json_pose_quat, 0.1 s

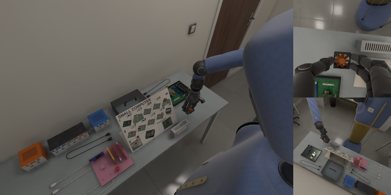R 498 -512 121, -1 1 -100, 4 100 1, 44, tips 0 -34 176, 15 33 178, -15 33 178. Base. Camera 135 196 1065, 52 -42 -74, -65 -76 -3
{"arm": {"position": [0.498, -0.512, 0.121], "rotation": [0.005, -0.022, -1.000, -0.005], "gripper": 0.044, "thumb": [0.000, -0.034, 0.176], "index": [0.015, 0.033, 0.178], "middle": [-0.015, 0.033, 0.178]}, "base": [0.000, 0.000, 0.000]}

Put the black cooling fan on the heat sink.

{"arm": {"position": [0.545, -0.540, 0.120], "rotation": [0.001, -0.026, -1.000, 0.000], "gripper": 0.029, "thumb": [0.000, -0.010, 0.168], "index": [0.015, 0.014, 0.173], "middle": [-0.015, 0.013, 0.173]}}
